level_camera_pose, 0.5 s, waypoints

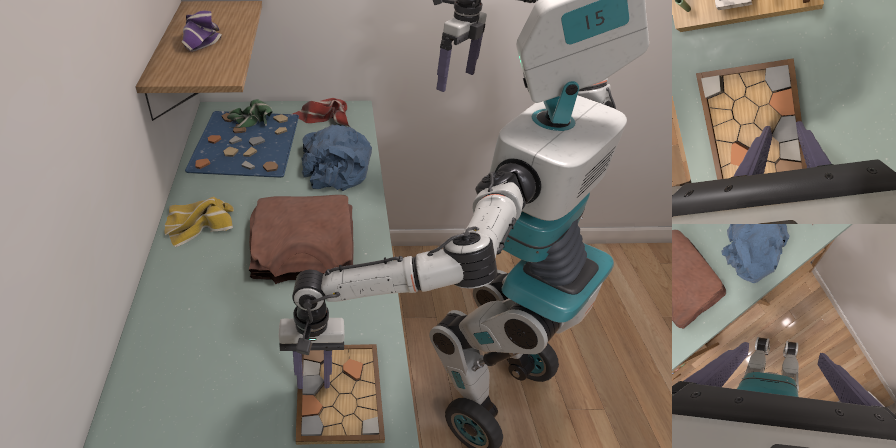R 332 686 1368, 0 100 0, 70 0 72, 128. L -47 1028 638, 0 99 -14, -100 0 -2, 46. Base. Camera 1060, 0 67 74, 100 0 0
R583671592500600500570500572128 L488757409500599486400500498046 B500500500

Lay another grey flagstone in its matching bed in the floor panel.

L488758409500599486400500498061
